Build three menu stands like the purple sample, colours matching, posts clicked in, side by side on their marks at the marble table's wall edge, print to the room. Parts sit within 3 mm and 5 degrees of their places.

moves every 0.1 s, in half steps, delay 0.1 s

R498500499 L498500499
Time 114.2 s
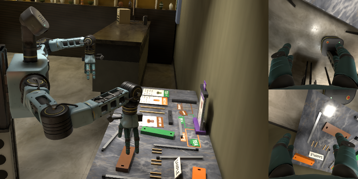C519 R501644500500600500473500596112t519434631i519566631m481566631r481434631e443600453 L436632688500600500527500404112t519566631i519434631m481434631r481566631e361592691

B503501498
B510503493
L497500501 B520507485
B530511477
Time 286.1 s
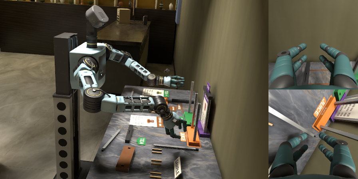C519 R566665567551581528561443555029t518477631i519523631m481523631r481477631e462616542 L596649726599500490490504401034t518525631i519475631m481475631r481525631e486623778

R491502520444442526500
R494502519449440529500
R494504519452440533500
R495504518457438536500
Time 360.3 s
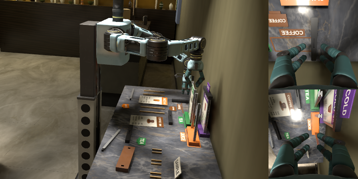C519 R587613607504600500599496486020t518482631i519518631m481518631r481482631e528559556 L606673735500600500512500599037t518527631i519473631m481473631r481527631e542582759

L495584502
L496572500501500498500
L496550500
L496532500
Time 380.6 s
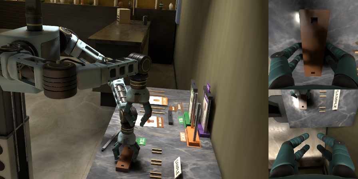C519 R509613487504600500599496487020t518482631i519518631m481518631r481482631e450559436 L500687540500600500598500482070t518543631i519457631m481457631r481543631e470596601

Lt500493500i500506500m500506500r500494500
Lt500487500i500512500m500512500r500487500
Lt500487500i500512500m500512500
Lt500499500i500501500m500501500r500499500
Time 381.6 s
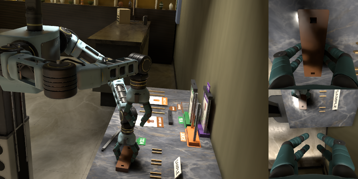C519 R509613487504600500599496487020t518482631i519518631m481518631r481482631e450559436 L500687540499600500598501482051t518533630i519466631m481466631r481533631e471595601

L497438501
L497440501
Le512478507
hold
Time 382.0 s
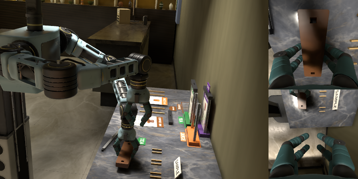C519 R509613487504600500599496487020t518482631i519518631m481518631r481482631e450559436 L500680540500600500598500482051t518533630i519466631m481466631r481533631e472592605

hold
hold
hold
L500484521
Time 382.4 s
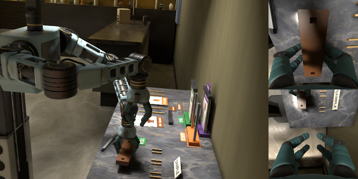C519 R509613487504600500599496487020t518482631i519518631m481518631r481482631e450559436 L500679540500600500598500482051t518533630i519466631m481466631r481533631e473591604

L503470543
L506456570
L508444587
L509438599
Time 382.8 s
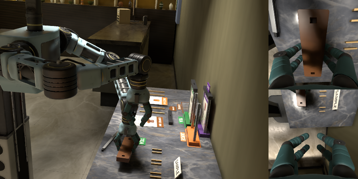C519 R509613487504600500599496487020t518482631i519518631m481518631r481482631e450559436 L501675547500600500598500482051t518533630i519466631m481466631r481533631e473588613

L508436601
L507442589
L505454572
L502468545
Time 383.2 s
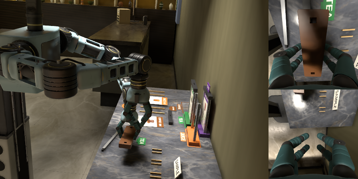C519 R509613488504600500599496487020t518482631i519518631m481518631r481482631e450559436 L503666562500600500598500482051t518533630i519466631m481466631r481533631e470582627

L501482523
hold
hold
hold
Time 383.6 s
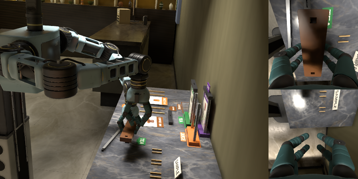C519 R509613487504600500599496487020t518482631i519518631m481518631r481482631e450559436 L503664566500600500598500482051t518533630i519466631m481466631r481533631e470581629

hold
B500501500
B500506500
B500513500
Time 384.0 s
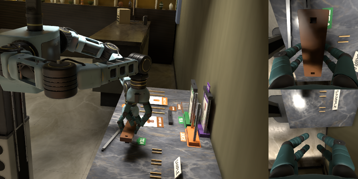C519 R509613488504600500599496487020t518482631i519518631m481518631r481482631e450559437 L503663566500600500598500482051t518533630i519466631m481466631r481533631e470581630

B500521500
B500529500
B500536499
B500542499
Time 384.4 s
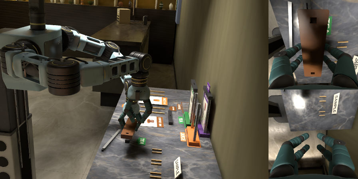C519 R510613499504600500599496486020t518482631i519518631m481518631r481482631e451559448 L505663577500600500598500482051t518533630i519466631m481466631r481533631e471581641

L497496501 B500547499
B500553500
L497496501 B500558500
B500562500
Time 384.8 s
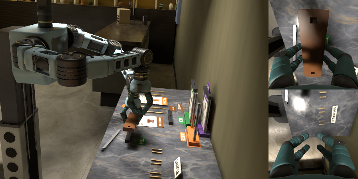C519 R513613519504600500599496486020t518482631i519518631m481518631r481482631e454559469 L507664598500600500598500482051t518533630i519466631m481466631r481533631e474581662

B500565499
B500568499
B500570499
B499571500
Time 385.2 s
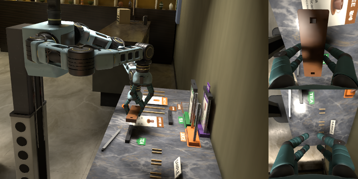C519 R516613547504600500599496486020t518482631i519518631m481518631r481482631e457559496 L510664625500600500598500482051t518533630i519466631m481466631r481533631e477581689

B499571500
B500571499
B500570499
B500567499
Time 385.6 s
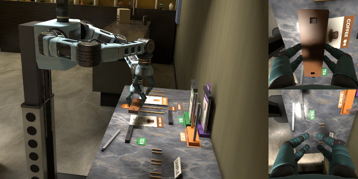C519 R519613576504600500599496486020t518482631i519518631m481518631r481482631e460559525 L514664655500600500598500481051t518533630i519466631m481466631r481533631e480581718

B500564500
B500561500
B500557500
B500551499
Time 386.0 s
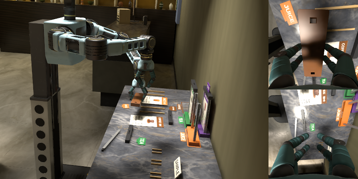C519 R522613602504600500599496486020t518482631i519518631m481518631r481482631e463559550 L517664680500600500598500481051t518533630i519466631m481466631r481533631e483581743

B500546499
B500540499
B500534500
B500526500
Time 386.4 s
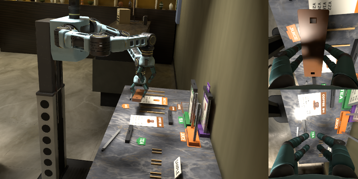C519 R524613619504600500599496486020t518482631i519518631m481518631r481482631e464559567 L519664697500600500598500481051t518533630i519466631m481466631r481533631e486581760

B500519500
B500512500
hold
B505501500
